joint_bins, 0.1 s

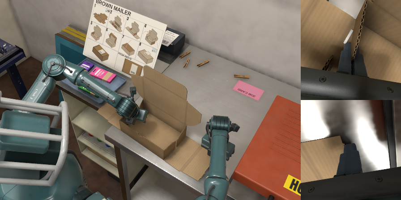R joints 109 50 -104 81 -84 96 -152, 522 -349 20, 0 -11 -99, 1 -99 11, 0. L joints 117 11 -109 99 85 -80 106, 493 20 18, 47 16 -87, 33 -94 0, 2. Torso joints 267. Base. Camera -92 -545 1041, 51 43 -75, 64 -76 0

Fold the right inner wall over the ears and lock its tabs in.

129 128 132 123 135 130 125 11 128 128 128 128 128 128 128 8 128 128 128 128
